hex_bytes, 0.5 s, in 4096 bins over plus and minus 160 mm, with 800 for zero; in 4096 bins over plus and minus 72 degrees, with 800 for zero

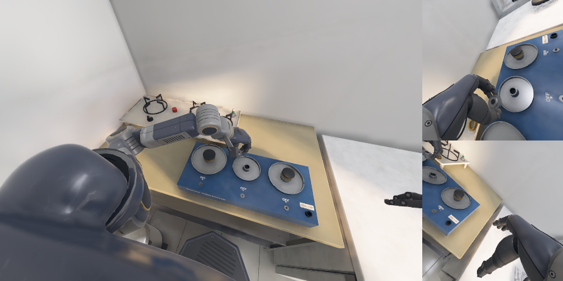R 466 386 54, 0 100 0, 14 0 99, 96, tips 15 -12 123, 21 106 124, 4 106 125, -13 107 122, -28 104 102. L 107 465 326, 3 100 1, -91 3 -41, 30, tips 15 -23 124, 24 -68 125, 6 -69 126, -10 -42 56, -22 -41 51. Base. Head 28 50. Camera 611, 0 77 64, 100 0 0

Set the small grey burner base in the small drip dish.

7F97FD802800800800000800800800800800800800800800800800800800800800A096A592E800800800D70800800800800800800800800800800800800800800800800800800800800
